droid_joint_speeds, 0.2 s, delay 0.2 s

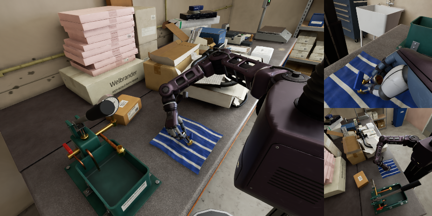R joints 86 47 -112 95 137 -73 -58, 343 -136 59, -58 -10 -81, -17 98 0, 16, tips 12 25 104, 18 53 105, 3 55 105, -10 49 103, -23 51 92. Torso joints 726. Camera 149 293 571, 45 -65 -62, -84 -54 -4

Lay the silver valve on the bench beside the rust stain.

[-0.07, -0.18, -0.06, -0.31, 0.07, -0.03, -0.17, 0.99, 0.000, 0.000, 0.000, 0.000, 0.000, 0.000, 0.000, 0.000, 0.000, 0.000, 0.000, 0.000, 0.000, 0.000, 0.000, -0.004]
